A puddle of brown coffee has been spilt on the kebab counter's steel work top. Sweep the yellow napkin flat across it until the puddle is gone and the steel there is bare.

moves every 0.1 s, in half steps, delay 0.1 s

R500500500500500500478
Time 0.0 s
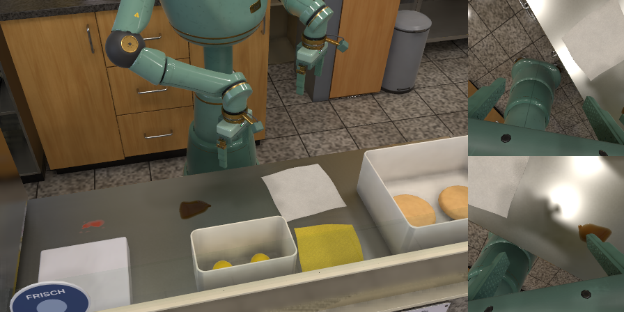C541 R501728520500600500446500416110e438639511 L557701569500600499446499416110e544658640

R510500493500506500500 L500490500
R524500480500514500500 L500474500
R542500466500524500500 L500456500e500496493
R552502454500532500500 L500444500e508494489
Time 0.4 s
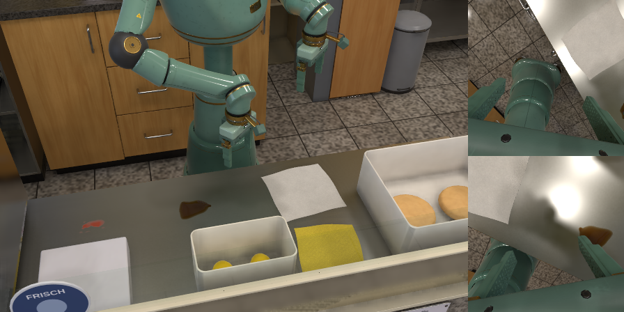C541 R506729516500600500439500421088e441640512 L557697569500600499446499416110e543658639

R560504450500536500500 L503438500e512490486
R561506448500536500500 L501436498e520488485
R561506448498536499500 L501434498e541480487
R561508448498538499500 L500436500500500500500e573468493
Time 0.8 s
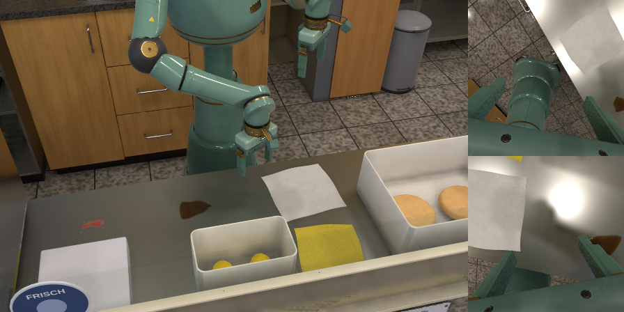C541 R517730506500600501422500437088e450643512 L557685568500600499446499416110e546656637

R561510448498534499500 L500436500e602448499
R561514448498526499500 L503436502e613432497
R555514453498516499500 L503442502e596430492
R545512461 L500452503e572438492
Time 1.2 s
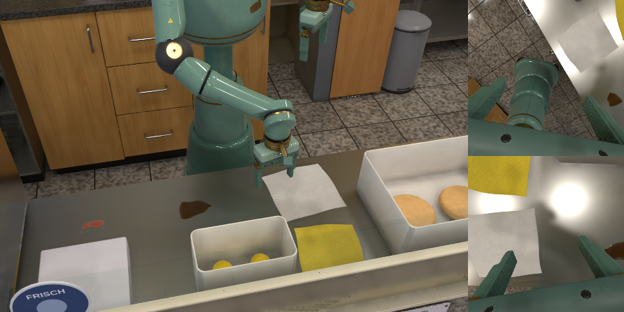C541 R530733495500600501410500456088e465645515 L557672568501600498446499416110e564647636

R527508475 L499468502e545456495
R510504490 Le520478497
R500500497 L499496502502498501500
hold
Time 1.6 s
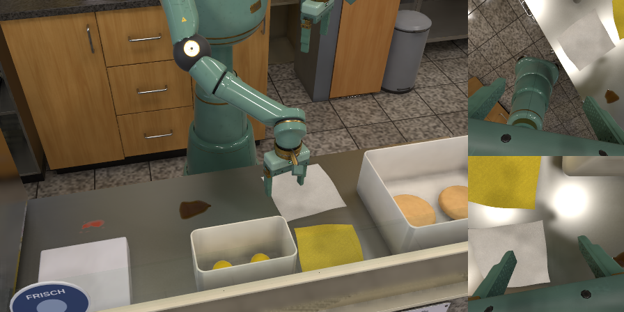C541 R535734491500600500410500457088e476645517 L557667569500600499446499416110e574637635

hold
hold
L499500502
L499502502e509496501
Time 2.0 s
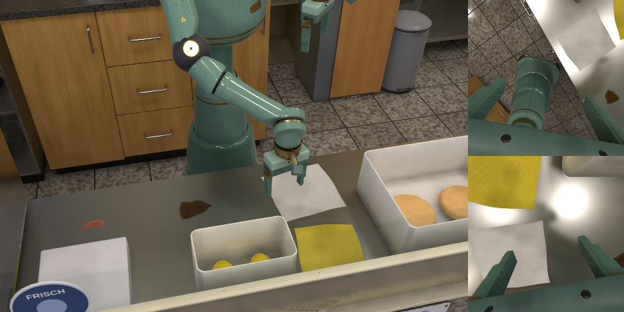C541 R534734491500600500410500457088e475645517 L557666569500600499446500416110e575637635

R500498500 L499506502e518490503
L500508500e525486503
R500498500 L501512498e525486503
Re493512493 L500514500e523492502
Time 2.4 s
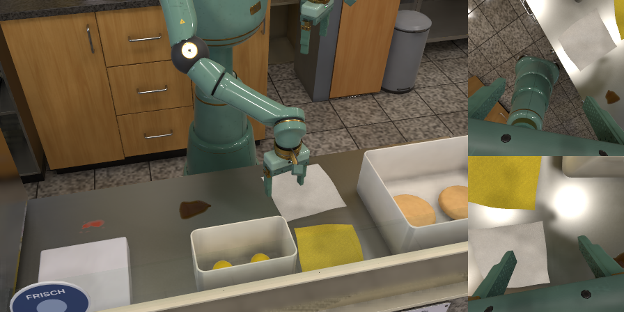C541 R534734491500600500410500457088e474647516 L557669569500600499446500416110e579635635

Re491514491 L500516500e519496501
Re490518490 L499520502e519500501
Re488520489 L502524501e519504501
Re488522489 L500526500e516506502
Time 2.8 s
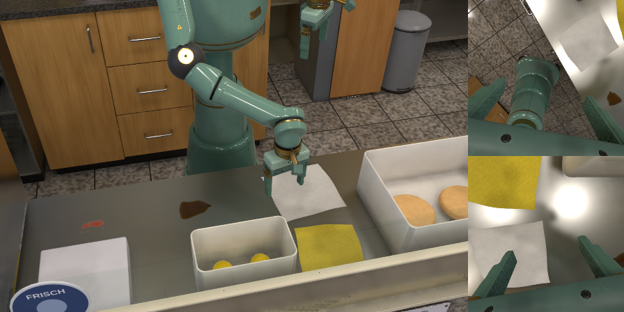C541 R534734491500600500410500457088e472649514 L557672569500600499446500416110e582634635

R500498500e488522489 L500530500e514510500
Re488524486 L500532500e514512500
Re488526486 L499534502e514516500
Re489528485 L499536502e516518499
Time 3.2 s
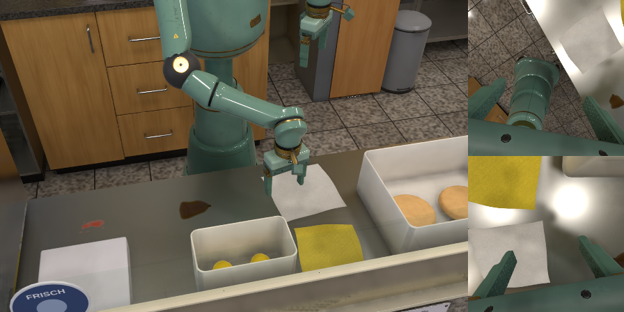C541 R534734491500600500410500457088e469655511 L557680569500600499446500416110e585637635

Re489528485 L500538500e513520499
R500498500e489528485 L500540500e513522499
Re492528484 L500540500e513524499
Re492528484 L500542500e511526498
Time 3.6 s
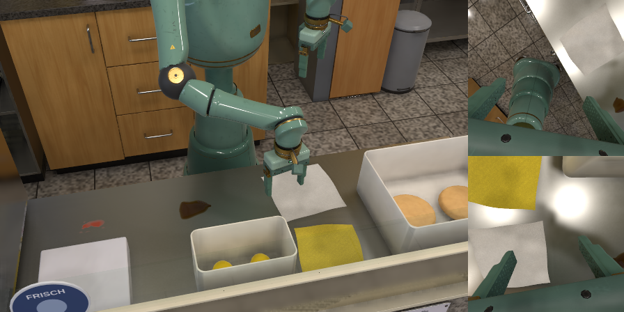C541 R535734491501600500410500457088e466661508 L557689569500600499446500416110e588642634

Re493528485 L500544500e511528498
Re493528485 L500546500e510528500
Re493528485 L499548502e510530500
Re494526484 L499544502e511530498
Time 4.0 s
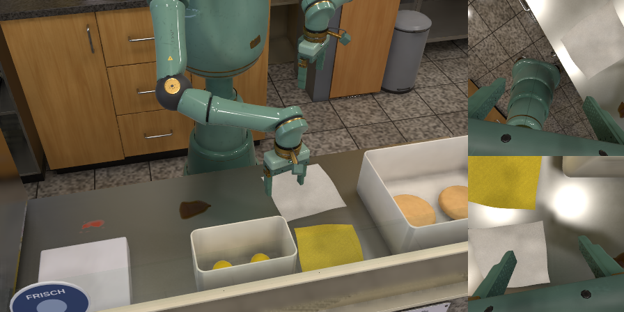C541 R535734491501600500410500457088e464665506 L557697569500600500446500416110e589646634

Re497526483 L499542502e511530498
Re496526485 L500542500e510528497
Re498526486 L500542500e510528497
Re499524484 L500538500e510528497
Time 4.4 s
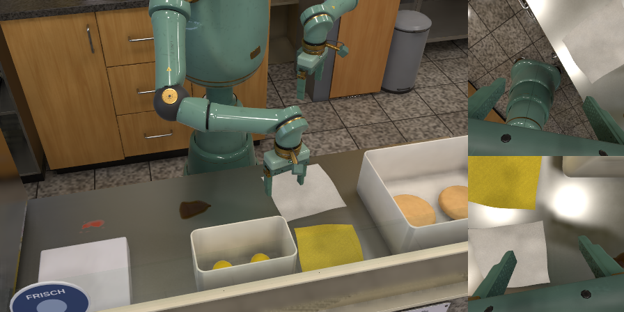C541 R534734491501600500410500457088e463671502 L557707569500600500446500416110e591652633

Re499524484 L500538500e510530497
Re499524484 L500540500e511530495
Re499524484 L500542500e511528495
Re502524484 L499542502e511528495
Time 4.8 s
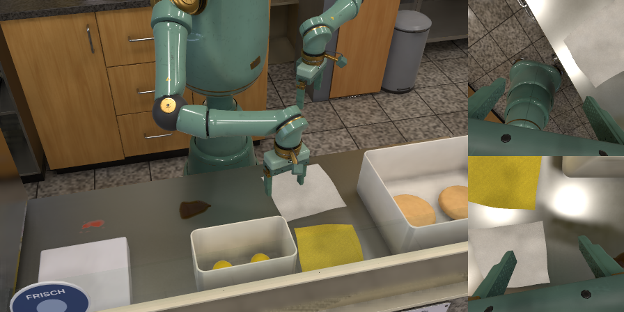C541 R534734491501600500410500457088e462676499 L557715569500600500446500416110e593658632

Re502524484 L500540500e511530495
Re502524484 L500540500e511530495
Re502522484 L499540502e512528494
Re504522483 L497540500e512528494
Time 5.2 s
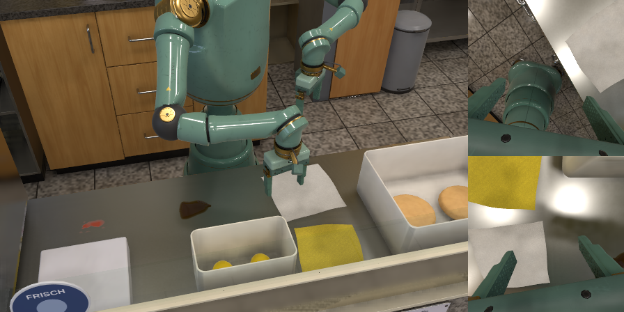C541 R534734491501600500410500457088e462682495 L557725569500600500446500416110e596666630

Re504522483 L500538500e512528494
Re504522483 L500534500499500502500e512526494
Re503520485 L500532500e513522492
Re505518486 L499530502e510520493
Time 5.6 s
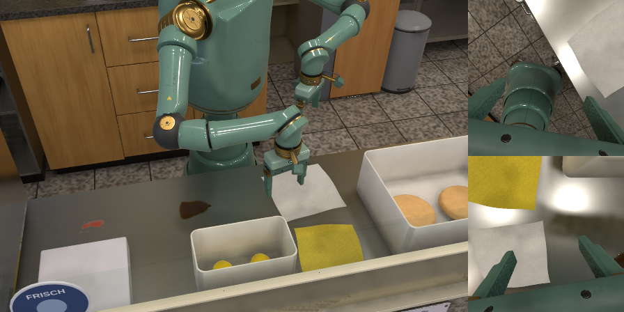C541 R534734491501600500410500457088e462687492 L557733569499600499446499416110e598671628

Re505514489 L499528502e507516493
Re504512491 L500524500e506514492
R499502502e503510492 L500522500e506512492
Re503510492 L499518502e505508493
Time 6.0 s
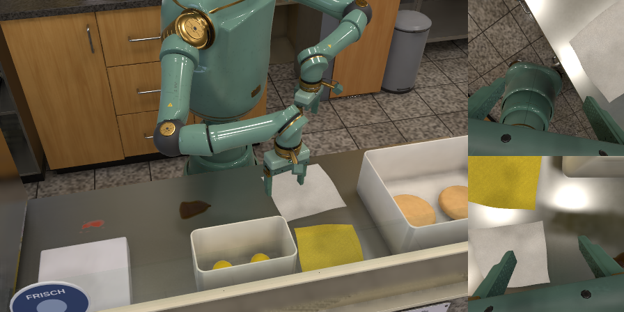C541 R534734491500600500410500457088e462689490 L557738569499600499446499416110e600674627

L499516502e505504493
L500512500e502502494
L500510500e502498494
Le501494496
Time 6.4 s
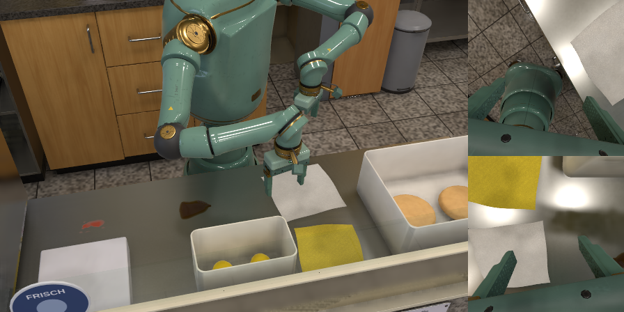C541 R534734491501600500410500457088e462690489 L557741569499600499446499416110e601675626

L499504502
hold
hold
L500500500
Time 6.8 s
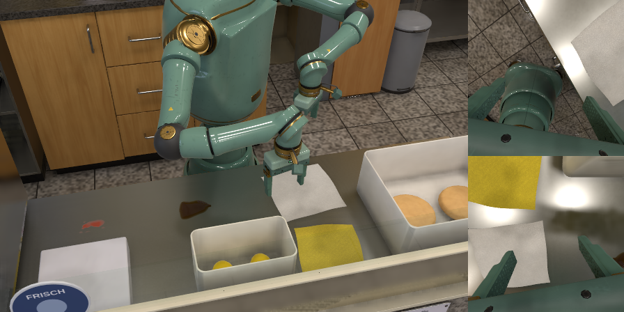C541 R534734491500600500410500457088e463691489 L557741569499600499446499416110e601674626

hold
hold
R510504493500504500500
R528512478500512500500
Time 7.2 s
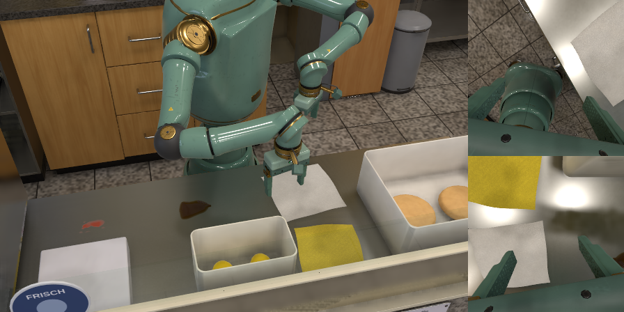C541 R535734490500600500409500458088e463691489 L557741569499600499446499416110e601674626

R547522462502518501500
R562528451500524500500
R567536444500526500500
R567542444498528499500
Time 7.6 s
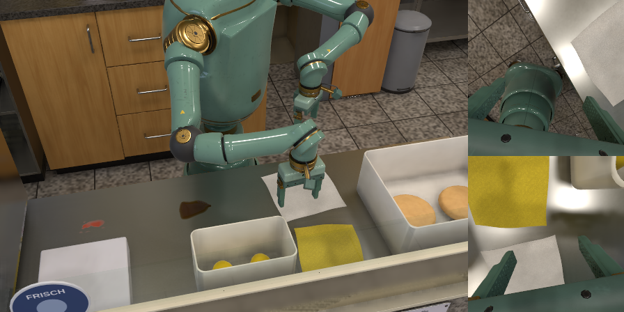C541 R547740480499600501404500473088e476695490 L557741569499600499446499416110e601674626

R565548446498528499500
R563554449497528500500
R557562455496522499500
R551572460497516498500
